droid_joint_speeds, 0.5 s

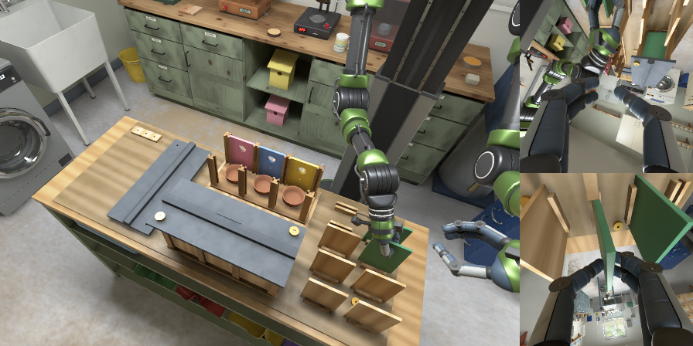R joints -34 23 79 9 -59 -148, 544 193 173, -19 47 -86, -97 -21 9, 3, tips 0 -10 145, 12 10 147, -12 10 146. L joints 20 41 82 54 -103 -161, 635 236 423, -30 -76 -58, 95 -18 -25, 21, tips 0 20 146, 12 -18 146, -12 -19 146. Torso joints 792. Base. Camera 1060 54 936, -53 -33 -78, -56 82 4

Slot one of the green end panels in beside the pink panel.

[0.12, -0.33, 0.93, -0.28, -0.61, 0.43, 1.00, 0.000, 0.000, 0.000, 0.000, 0.000, 0.000, 0.000, 0.000, 0.000, 0.00, 0.00, -0.01, 0.00, 0.00, 0.00, 0.83, 0.000, 0.000, 0.000, 0.000, 0.000, 0.000, 0.000, 0.000, 0.000, 0.000, 0.000, 0.000, 0.000]
